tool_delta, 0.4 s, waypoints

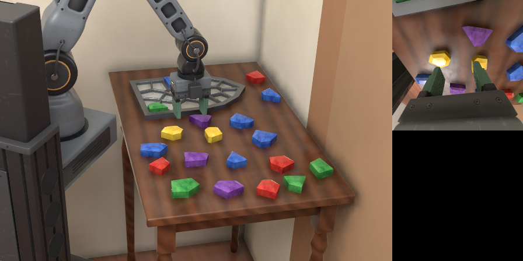R 6 823 1518, 0 100 1, 95 -1 31, 61. Base. Camera 1680, 1 50 86, 100 -3 0

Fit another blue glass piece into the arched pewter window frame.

R390546503500498548499 B500500500
